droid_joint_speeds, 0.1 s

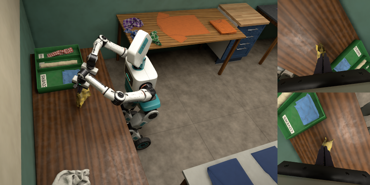R joints 122 15 -95 82 105 -95 11, 505 -52 245, 25 -6 -97, -79 57 -24, 3. L joints 109 15 -81 59 103 -95 -79, 577 52 248, 13 -24 -96, 79 -56 25, 3. Torso joints 260. Base. Camera 690 1252 1606, -32 -59 -74, -93 34 12

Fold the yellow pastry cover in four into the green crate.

[0.00, 0.00, 0.00, 0.00, 0.00, 0.00, 0.00, 0.97, 0.00, 0.00, 0.00, 0.00, 0.00, 0.00, 0.00, 1.00, 0.000, 0.000, 0.000, 0.00]
